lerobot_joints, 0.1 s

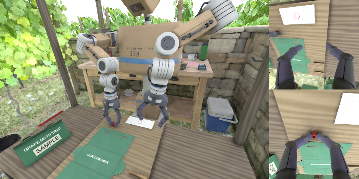R joints 94 -3 -118 76 -62 3 80, 426 -73 31, 11 0 -99, 0 100 0, 11, tips 0 -14 146, 0 13 147. L joints 110 14 -125 85 -51 23 74, 448 141 118, 0 -17 -98, 1 98 -17, 67, tips 0 42 146, 0 -41 147. Torso joints 545. Base. Camera 849 259 469, -82 -37 -43, -39 92 -6
{"right_j1.pos": 93.7, "right_j2.pos": -3.0, "right_j3.pos": -118.0, "right_j4.pos": 75.7, "right_j5.pos": -62.1, "right_j6.pos": 3.2, "right_j7.pos": 80.4, "right_grip.pos": 9, "right_thumb_x.pos": 0.0, "right_thumb_y.pos": -14.2, "right_thumb_z.pos": 146.3, "right_index_x.pos": 0.0, "right_index_y.pos": 13.2, "right_index_z.pos": 147.5, "left_j1.pos": 109.6, "left_j2.pos": 14.0, "left_j3.pos": -125.0, "left_j4.pos": 84.9, "left_j5.pos": -50.9, "left_j6.pos": 23.5, "left_j7.pos": 73.9, "left_grip.pos": 53, "left_thumb_x.pos": 0.0, "left_thumb_y.pos": 42.0, "left_thumb_z.pos": 146.3, "left_index_x.pos": 0.0, "left_index_y.pos": -41.3, "left_index_z.pos": 146.9, "t1.pos": 544.8, "forward.pos": 0.0, "left.pos": 0.0, "turn_left.pos": 0.0}

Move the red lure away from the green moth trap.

{"right_j1.pos": 93.6, "right_j2.pos": -3.0, "right_j3.pos": -118.0, "right_j4.pos": 75.7, "right_j5.pos": -62.1, "right_j6.pos": 3.3, "right_j7.pos": 80.3, "right_grip.pos": 0, "right_thumb_x.pos": 0.0, "right_thumb_y.pos": -7.2, "right_thumb_z.pos": 143.4, "right_index_x.pos": 0.0, "right_index_y.pos": 1.2, "right_index_z.pos": 142.5, "left_j1.pos": 109.5, "left_j2.pos": 13.9, "left_j3.pos": -125.6, "left_j4.pos": 87.7, "left_j5.pos": -48.7, "left_j6.pos": 21.8, "left_j7.pos": 67.5, "left_grip.pos": 53, "left_thumb_x.pos": 0.0, "left_thumb_y.pos": 41.8, "left_thumb_z.pos": 146.3, "left_index_x.pos": 0.0, "left_index_y.pos": -41.7, "left_index_z.pos": 146.9, "t1.pos": 544.8, "forward.pos": 0.2, "left.pos": -0.1, "turn_left.pos": 0.0}
